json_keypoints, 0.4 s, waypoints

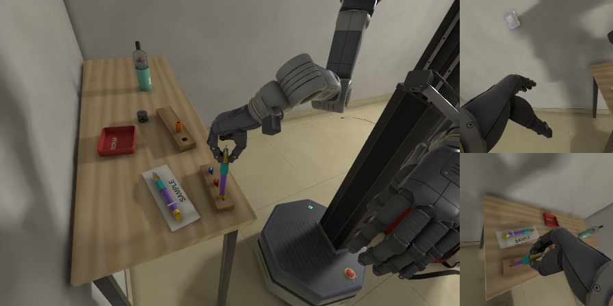R 513 62 951, 3 -1 -100, 86 -51 3, 8, tips 14 34 124, 24 55 125, 6 59 125, -10 42 56, -22 41 51. L 377 331 1044, 34 -7 -94, -78 -58 -24, 96, tips 15 12 123, 21 -106 124, 4 -106 125, -13 -107 122, -28 -104 102. Base. Camera 629 454 1323, -23 -71 -66, -97 25 7
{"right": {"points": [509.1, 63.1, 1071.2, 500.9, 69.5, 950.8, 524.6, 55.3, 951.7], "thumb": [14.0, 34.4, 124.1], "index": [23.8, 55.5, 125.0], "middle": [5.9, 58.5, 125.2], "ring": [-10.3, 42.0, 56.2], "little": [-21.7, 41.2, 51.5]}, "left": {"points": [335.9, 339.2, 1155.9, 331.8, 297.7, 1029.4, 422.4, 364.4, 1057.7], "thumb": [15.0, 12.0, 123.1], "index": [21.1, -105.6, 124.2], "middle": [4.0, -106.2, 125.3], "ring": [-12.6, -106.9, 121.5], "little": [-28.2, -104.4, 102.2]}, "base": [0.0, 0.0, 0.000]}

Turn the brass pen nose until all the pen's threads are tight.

{"right": {"points": [511.7, 66.2, 1069.4, 511.2, 72.1, 949.1, 515.7, 52.6, 949.8], "thumb": [16.8, 48.6, 119.3], "index": [22.6, 49.0, 123.0], "middle": [6.2, 51.7, 122.2], "ring": [-10.1, 41.9, 56.5], "little": [-21.0, 40.4, 52.4]}, "left": {"points": [336.1, 339.4, 1155.8, 332.1, 297.9, 1029.3, 422.6, 364.6, 1057.6]}, "base": [0.0, -0.2, 0.000]}
